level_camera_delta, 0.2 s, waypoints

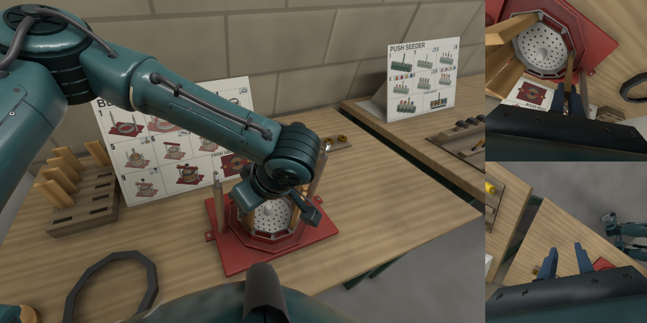R 526 207 302, 0 100 0, -39 0 -92, 33. L 11 361 258, -25 91 32, -79 0 -62, 9. Base. Head 5 43. Camera 491, 0 68 73, 100 0 0

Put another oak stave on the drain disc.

L500503500500500500491
